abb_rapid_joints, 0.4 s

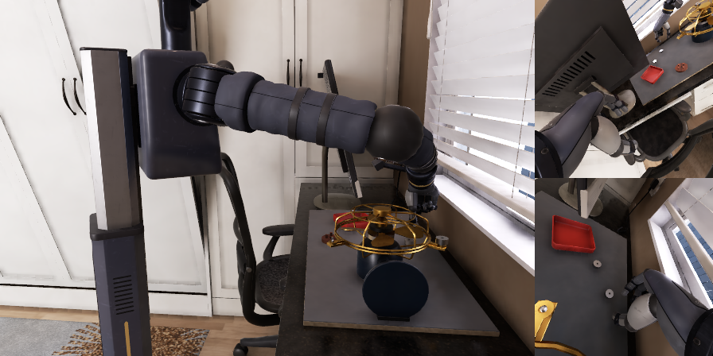R joints 76 48 -93 84 81 -38 0, 646 -215 96, -1 0 -100, 79 61 -1, 21, tips 15 22 125, 15 73 125, 6 43 74, -10 41 66, -21 39 59. L joints 91 98 -72 134 97 -66 8, 410 321 325, 0 0 -100, -87 49 0, 56, tips 15 -11 125, 24 -82 125, 6 -82 125, -10 -40 66, -22 -39 59. Torso joints 712. Base. Camera -117 -932 454, 41 89 -23, 91 -42 -2
T_ROB_R: MoveAbsJ [75.6,47.9,-93.0,84.2,80.8,-37.8,-0.1], vmax, fine, tool0;
T_ROB_R: g_MoveTo 21.3;
T_ROB_R: Set_thumb [15.1,21.7,124.8];
T_ROB_R: Set_index [15.2,72.8,125.5];
T_ROB_R: Set_middle [6.4,43.2,73.7];
T_ROB_R: Set_ring [-9.9,40.6,66.1];
T_ROB_R: Set_little [-21.3,39.1,59.4];
T_ROB_L: MoveAbsJ [91.1,97.6,-72.4,133.8,97.1,-65.8,8.5], vmax, fine, tool0;
T_ROB_L: g_MoveTo 56.3;
T_ROB_L: Set_thumb [14.7,-10.8,124.7];
T_ROB_L: Set_index [23.9,-81.9,125.5];
T_ROB_L: Set_middle [6.0,-82.2,125.3];
T_ROB_L: Set_ring [-9.7,-40.2,65.7];
T_ROB_L: Set_little [-21.7,-39.3,59.2];
Set_torso [711.7];
Set_base [0.0,0.0,0.0];

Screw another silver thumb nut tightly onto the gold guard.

T_ROB_R: MoveAbsJ [69.5,38.9,-85.8,68.2,100.8,-43.3,-39.1], vmax, fine, tool0;
T_ROB_R: g_MoveTo 21.5;
T_ROB_R: Set_thumb [14.8,21.6,124.3];
T_ROB_R: Set_index [15.5,72.7,125.0];
T_ROB_R: Set_middle [6.4,43.4,73.1];
T_ROB_R: Set_ring [-9.9,40.6,66.3];
T_ROB_R: Set_little [-21.0,39.1,59.0];
T_ROB_L: MoveAbsJ [91.1,97.7,-72.4,133.9,97.1,-65.8,8.5], vmax, fine, tool0;
T_ROB_L: g_MoveTo 56.4;
T_ROB_L: Set_thumb [14.8,-10.4,124.7];
T_ROB_L: Set_index [23.9,-81.8,125.5];
T_ROB_L: Set_middle [6.0,-82.1,125.3];
T_ROB_L: Set_ring [-9.7,-40.1,65.7];
T_ROB_L: Set_little [-21.4,-39.2,59.0];
Set_base [0.1,0.0,0.0];
